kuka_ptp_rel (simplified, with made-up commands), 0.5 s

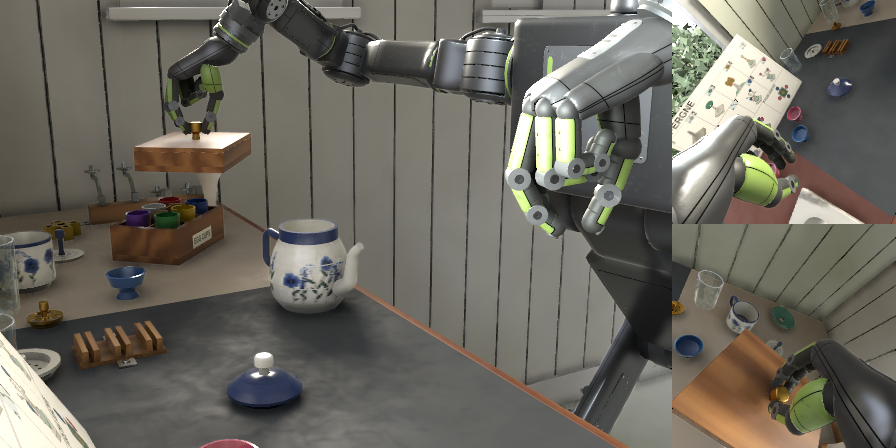R joints 102 87 -80 112 65 -91 59, 426 -487 220, 3 -1 -100, 78 -63 2, 12, tips 16 30 124, 24 58 125, 6 58 125, -10 43 56, -22 41 51. L joints 94 60 -71 92 98 -75 -8, 523 276 232, 0 0 -100, -76 65 0, 13, tips 15 -33 125, 24 -60 125, 6 -61 126, -10 -40 66, -21 -39 60. Torso joints 341. Base. Camera 982 597 363, -59 -77 -25, -79 61 -1

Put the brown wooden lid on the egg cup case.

R: PTP_REL {A1 -3.21, A2 5.86, A3 1.27, A4 -13.66, A5 -1.10, A6 7.32, A7 -10.98}
R: GRIP(0.0)
L: PTP_REL {A1 -0.01, A2 -0.05, A3 -0.01, A4 -0.07, A5 -0.01, A6 0.00, A7 -0.03}
L: GRIP(13.0)
